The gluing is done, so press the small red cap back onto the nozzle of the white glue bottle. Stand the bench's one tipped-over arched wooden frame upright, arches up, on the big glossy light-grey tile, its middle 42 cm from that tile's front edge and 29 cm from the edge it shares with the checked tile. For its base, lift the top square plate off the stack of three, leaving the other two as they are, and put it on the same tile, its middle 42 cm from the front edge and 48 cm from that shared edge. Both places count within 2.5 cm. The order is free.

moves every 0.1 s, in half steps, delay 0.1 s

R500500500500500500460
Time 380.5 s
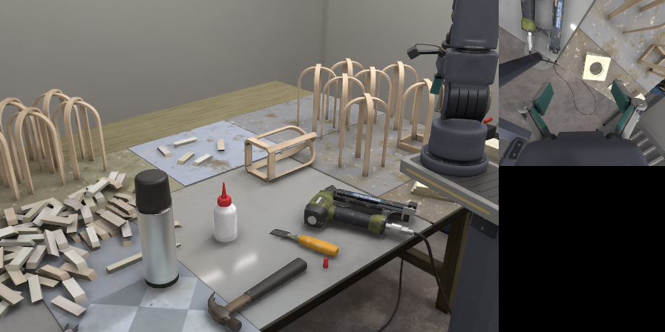C526 R618611565490598515518487597096e607505504

R488506499500498500460
R470516497499492502460
R447528494498486503500
R425540489496482505460
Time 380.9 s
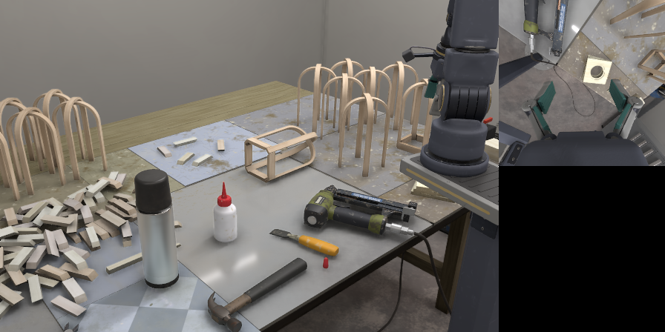C526 R612615564488598513513488599083e607505506

R413548485495478503460
R411550484495476503460
R411548481496476505466
R409548477496476505500
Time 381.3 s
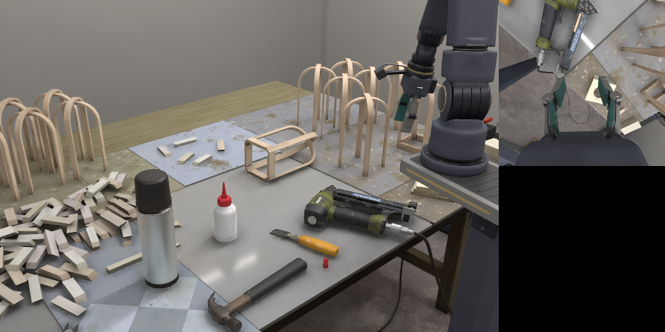C526 R595624561484598508498492600054e605507513

R411548474496476505500
R413548468495476506500
R416548462495476506500
R418548459496476505500
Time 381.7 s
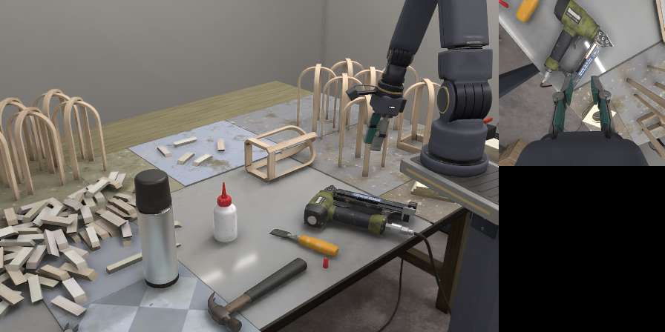C526 R573637553480598500478495597031e599512528

R422548454496478505500
R424548448495478506500
R430548440495476506500
R435548434495476506500
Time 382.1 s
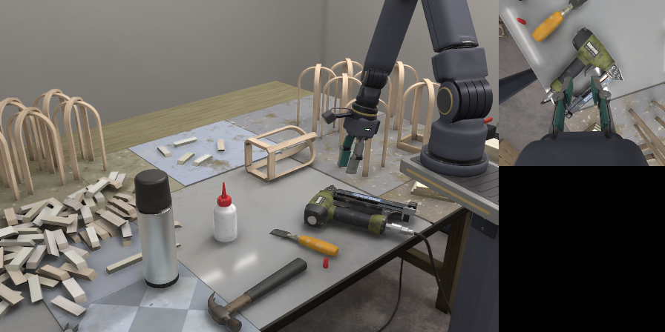C526 R557648542478597493461498592031e590521539

R444546426495476506500
R453546420496476505500
R461548416496476505500
R469548413495476506500
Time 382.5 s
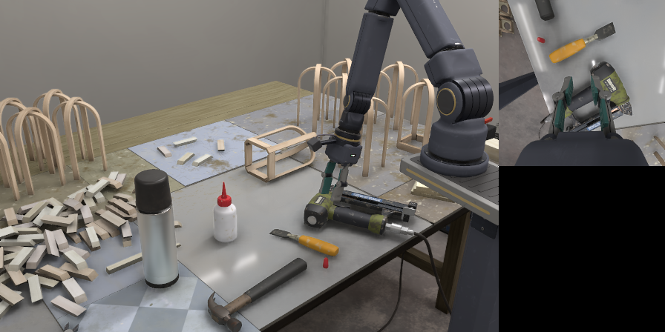C526 R546658524477596486445499583031e578533549

R476546410493476505500e441572527
R483544408495476503500
R490542416496480505500
R494536427496482505500
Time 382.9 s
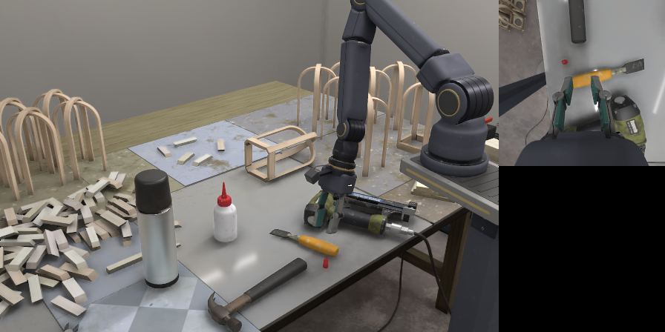C526 R542669504477595478431500573031e564550553

R496526444496486502500
R497518462497492500500
R499510479499496502500
hold
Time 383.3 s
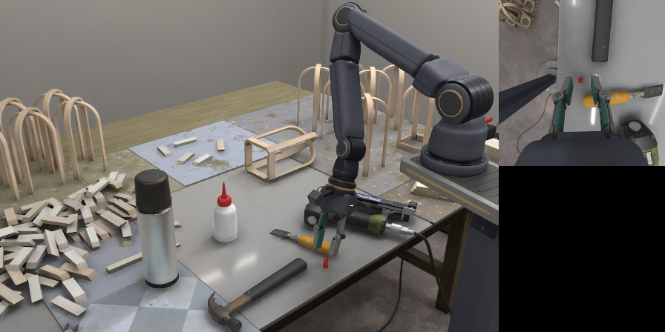C526 R541673495477594475426500567031e558558553

R501500498
hold
hold
R500506500
R500516500
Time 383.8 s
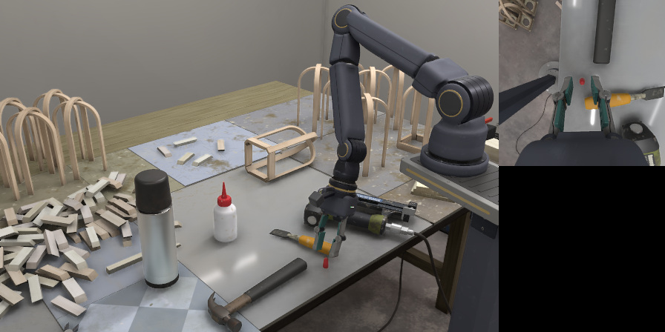C526 R541673495477594475426500567031e558559553

R500524500
R500528500500498500468
R500526500
R500522500500500500500
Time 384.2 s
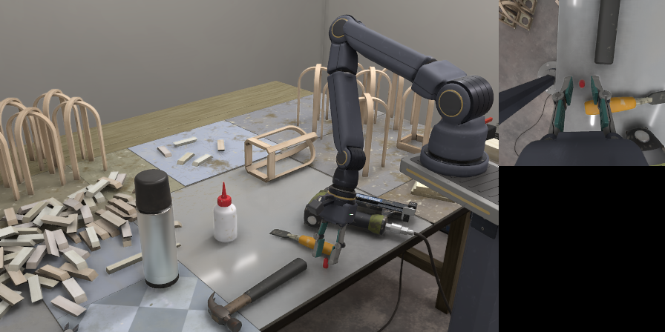C526 R541679495477594474425500567031e556566555

R499514502
hold
hold
hold
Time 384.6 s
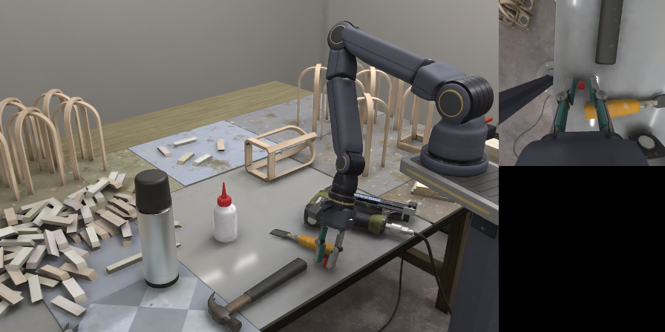C526 R541681495477594475426500567019e556568555

hold
hold
hold
R493480502500504500500
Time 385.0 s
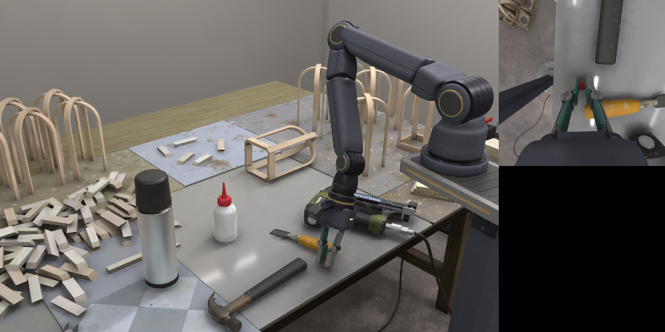C526 R541681495477594475426500567010e556568555

R483456505500508500500
R471432511500514500500
R463416514500522500500
R462420516500530500500
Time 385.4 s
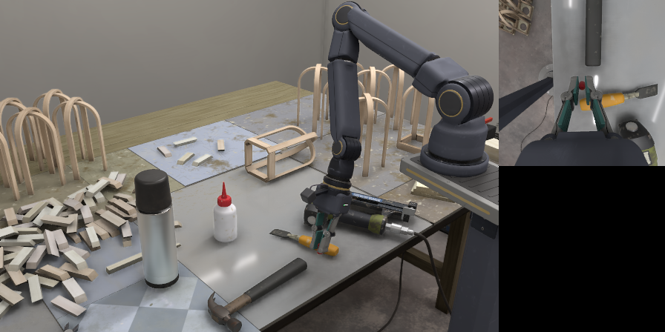C526 R537669497475594477432500573010e558557552

R465434518500534500500
R470448519500536500500
R472456519499538502500
R474460517499538502500
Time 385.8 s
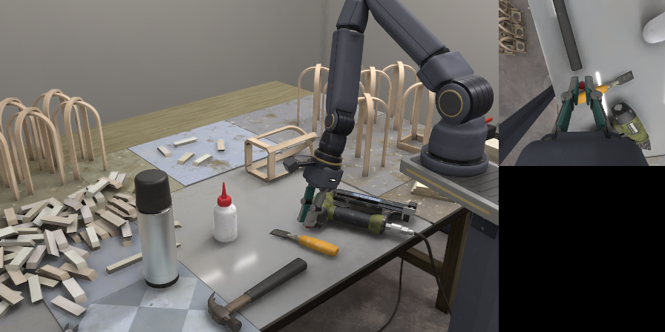C526 R529654501469594485456500590010e564537543

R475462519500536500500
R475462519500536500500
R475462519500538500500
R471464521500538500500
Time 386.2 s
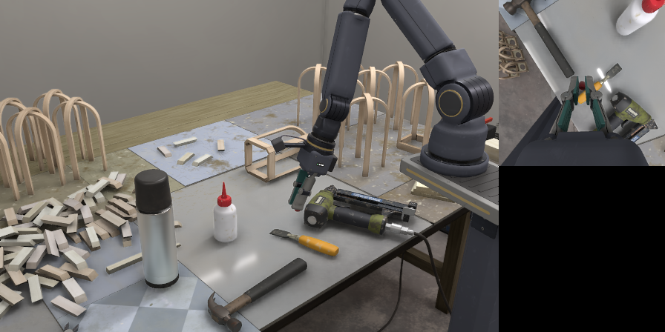C526 R523646505466594494483500599010e567527536

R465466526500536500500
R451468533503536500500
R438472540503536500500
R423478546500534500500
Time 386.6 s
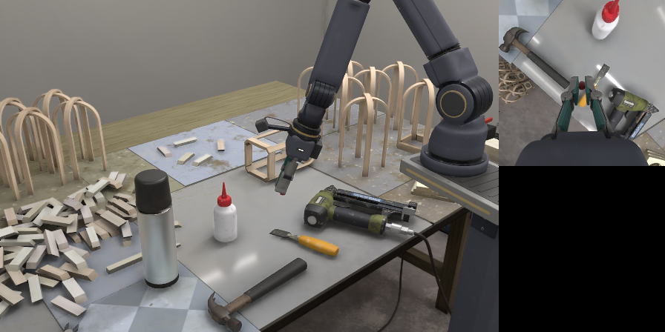C526 R513639512466594504511500599000e566520524

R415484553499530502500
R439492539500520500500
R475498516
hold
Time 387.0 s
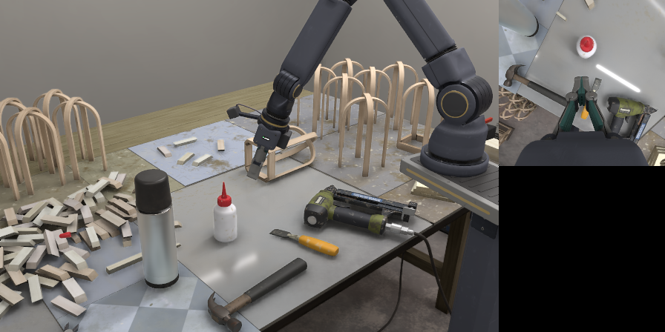C526 R500637520468594509526500597000e563524527

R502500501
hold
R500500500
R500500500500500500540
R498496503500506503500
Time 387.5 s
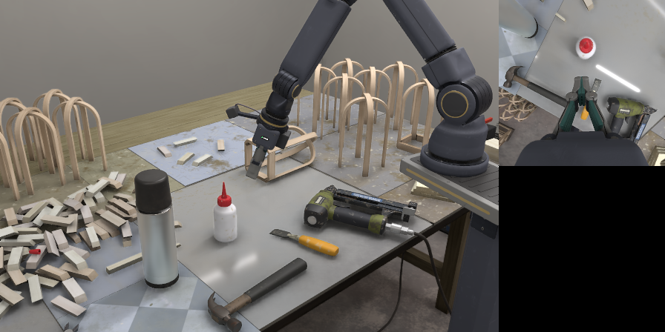C526 R500637520467594509526500597000e563524527

R495492509505512507500
R492484514507520511500
R488478521509528515500
R487478523511532519500
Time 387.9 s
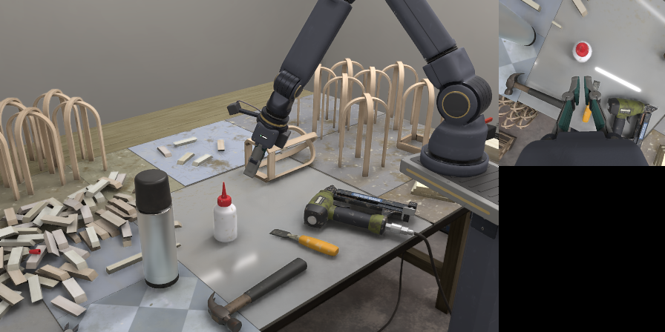C526 R499634522463591516537498593016e562521520

R487478523511532519500
R487476526511532519500
R487476526511532519500
R488478521510530516500
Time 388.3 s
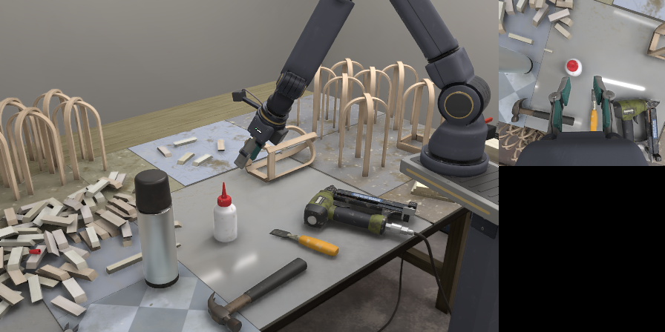C526 R496629528457584534558498581040e562520516

R491482518507526513500
R495486513507520511500
R495490509505512507500
R496496505502506504500
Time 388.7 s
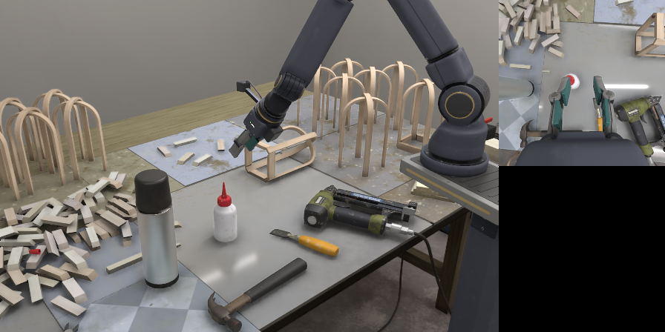C526 R494625531456577546572500570040e561520514

hold
R500500500
hold
hold
R487496500500494500500
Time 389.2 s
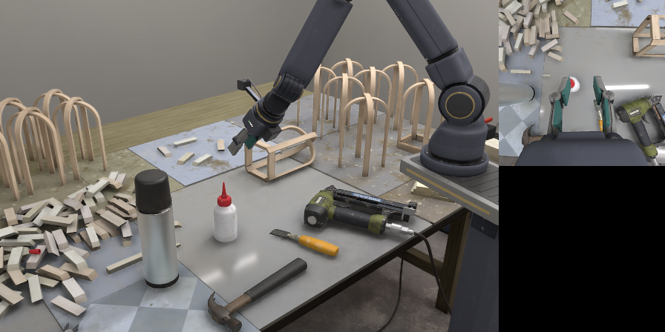C526 R494625532456577547573500568040e561520514

R467492500500486497500
R447488499500478497500
R428482497498470496500
R420480495498464496500
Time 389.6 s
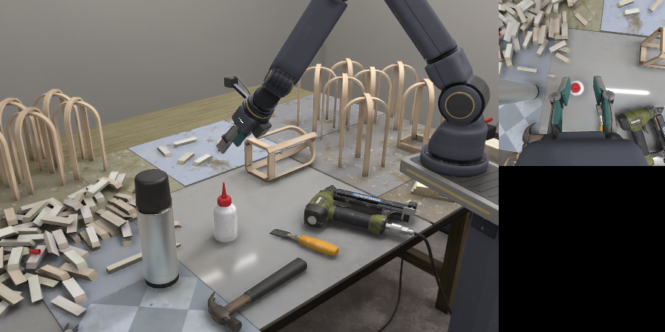C526 R483622532451578539561499579040e559522516

R417480493498462496500
R417484486498464496500
R416484480500464497500
R419488474500462497500
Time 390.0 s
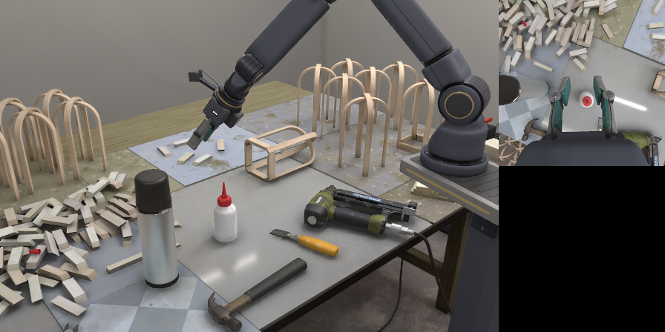C526 R464619529445580524537498593040e555528521

R419492467498462496500
R420494460498462496500
R420496453498462499500
R420498447498464499500
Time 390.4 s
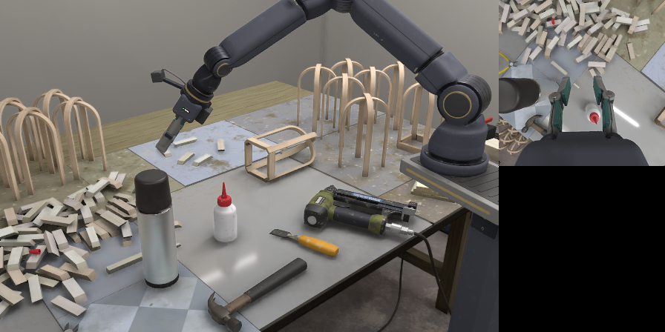C526 R449617521443582509513498599040e549538529

R422502441498464496500
R430504443500466497500
R439504452500470497500
R454502464498478499500
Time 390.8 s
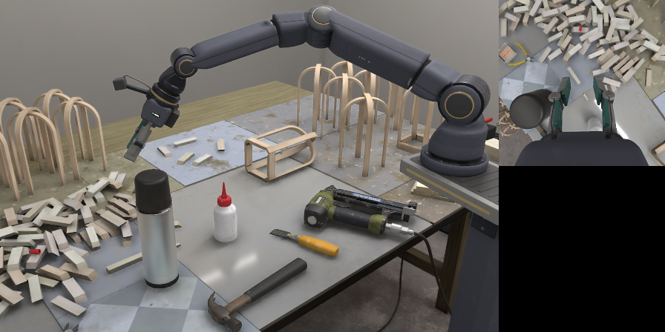C526 R431617508446584492484500599040e535560525

R470502477500486500500
R484500488
R494500495500498500500
hold
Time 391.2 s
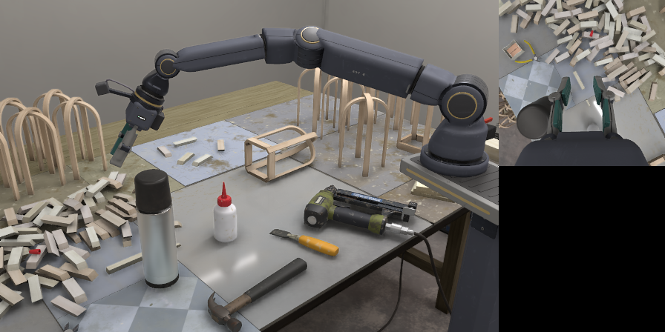C526 R427618505447584488478500598040e531565521

hold
R515496517500506500506
R533494536498512499500
R552494556495520496500
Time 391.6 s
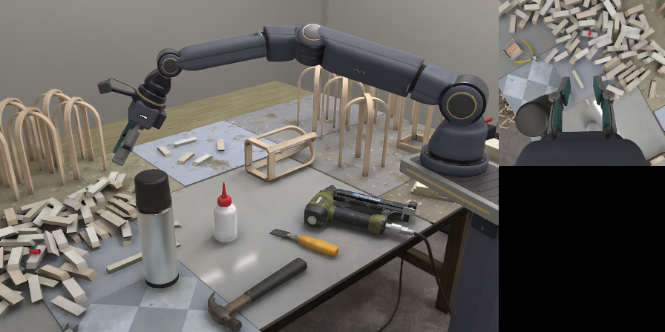C526 R430617509447584490482501598040e534561525

R566492572495526493500
R572490580495528493500
R574490578495528493500
R575492579495528493500
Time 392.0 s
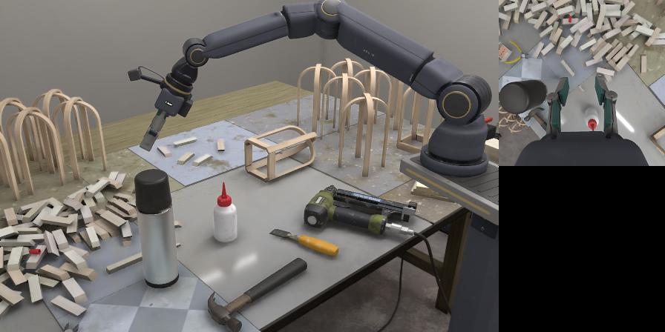C526 R443615523449586496500504600046e543552534

R575492579495530493500
R574492578496530492500
R575492579496528492500
R576492578495528493500
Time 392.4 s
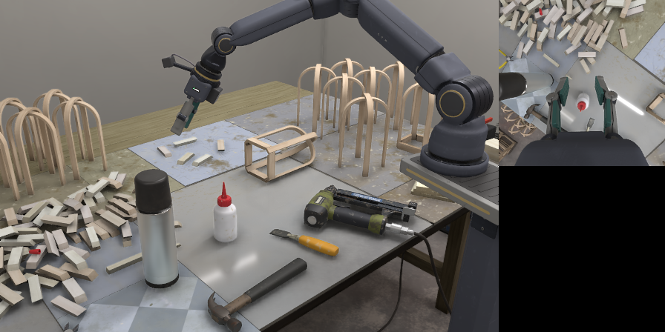C526 R462613543453588505525508596046e560540543

R578492576495528493500
R580492573493528492500
R581494571493528492500
R580494570496528492500
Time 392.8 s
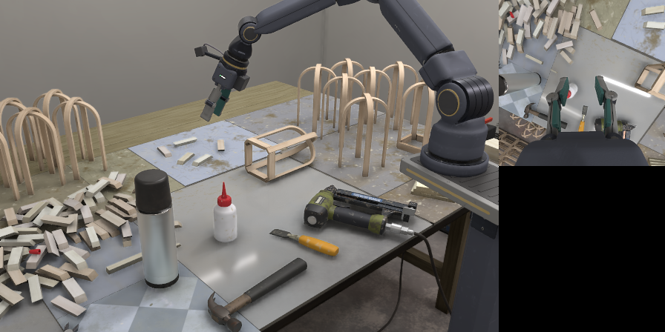C526 R477612557458590510543510590046e570536546

R580496570496528492500
R583496570495528493500
R585496567495528493500
R586496565495528493500
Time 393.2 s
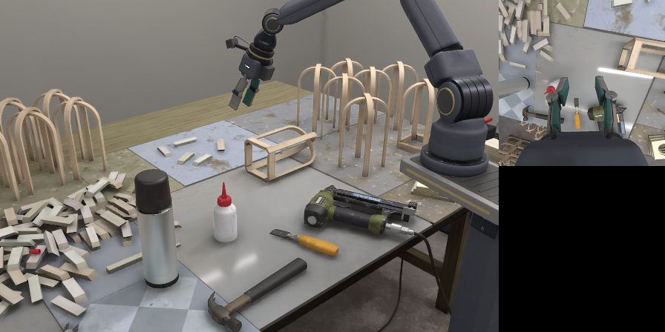C526 R496611573465593515562511578046e581531548

R586496565498526493500
R586498565498526493500
R589498562495528493500
R590498560495528493500
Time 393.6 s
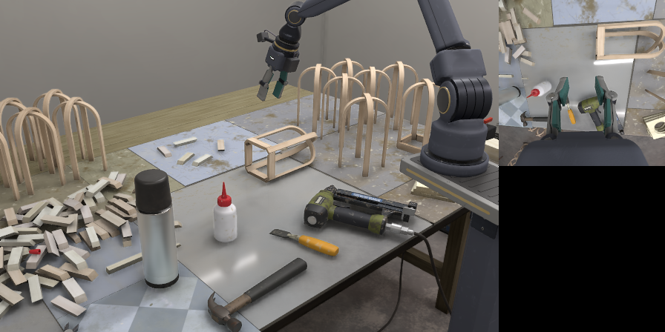C526 R517610589474595518579510561046e595528549

R590500560495526493500
R591500559495526493500
R591500559495526493500
R591500559498526493500
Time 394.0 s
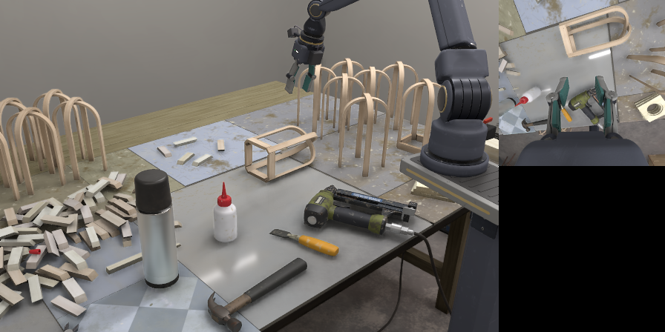C526 R535610600481596519589509545046e601527549

R591500559498526493500
R590498558495528493500
R591500556495528493500
R590500558497526495500
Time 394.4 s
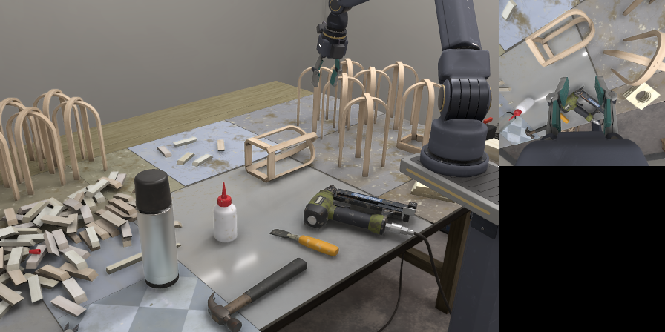C526 R558610615490598518597505523046e609530551

R591502559497526495500
R591510556497524495500
R588520553497522495500
R577528545498516496500
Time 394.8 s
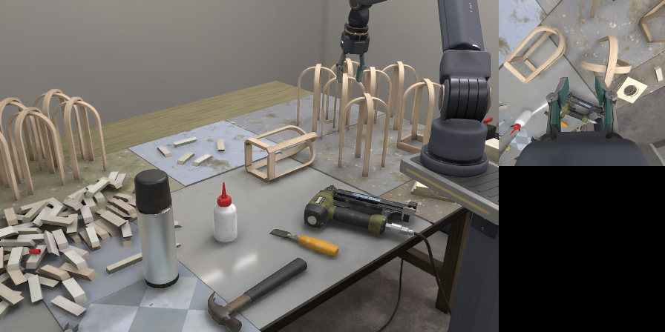C526 R578612628497599516600502505046e614535555

R564534535498512496500
R544528525500508497500
R529520515
R514510508501502498500
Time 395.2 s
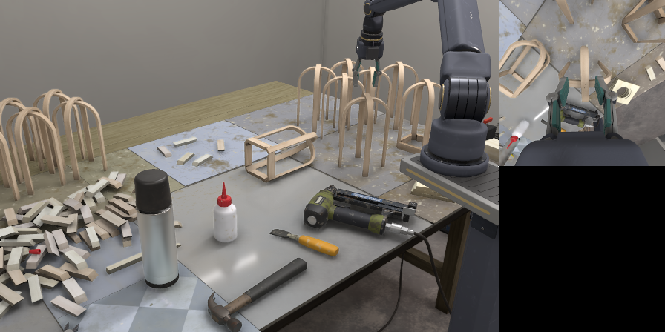C526 R588617633500599515600501499046e617540558

hold
hold
hold
R499512502
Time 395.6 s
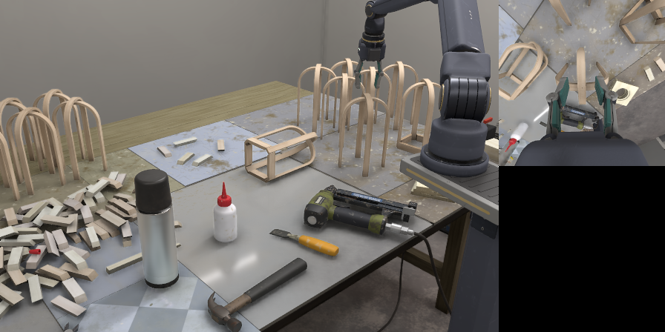C526 R589618634500599516600500498046e617541559

R499526504
R499534504
R500534503500500500460
R500530503500500500460
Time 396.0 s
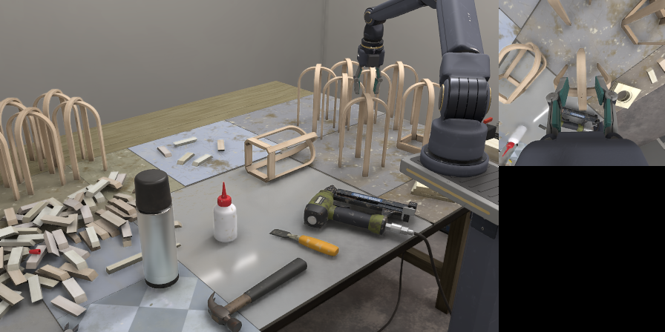C526 R589625635500599516600500498046e617544561

R499522504500500500460
R499512502
R500504500
R500500500500500500460
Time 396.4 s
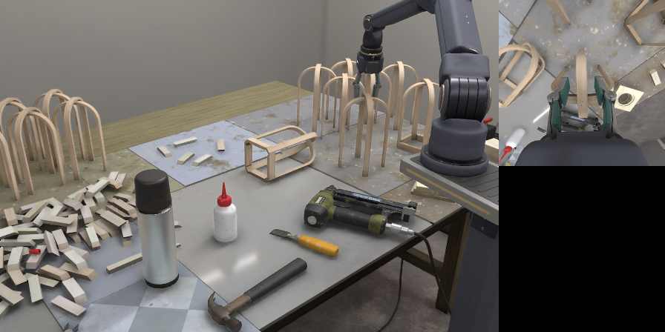C526 R589628635500599516600500498037e617546562

R500500500500500500463
hold
hold
hold
